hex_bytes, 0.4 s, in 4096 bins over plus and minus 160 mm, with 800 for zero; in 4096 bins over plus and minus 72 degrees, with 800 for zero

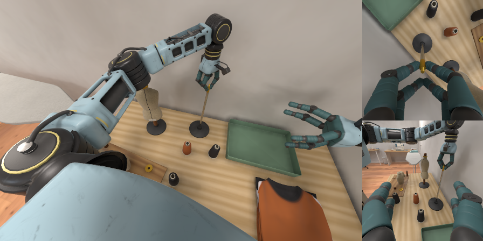R 339 307 206, -89 22 40, 41 -3 91, 112, tips 19 -66 131, 19 66 131, -19 66 131, -19 -66 131. L 116 365 461, 0 100 -1, -81 0 -58, 6, tips 19 11 130, 19 -11 131, -19 -4 129, -19 7 129. Base. Head 29 54. Camera 731, 0 81 58, 100 0 0

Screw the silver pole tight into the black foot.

80080080080080080000080080080080080080080080080080080080084C7488037F37F0D0CFFF800800800800800800800800800800800800800800800800800
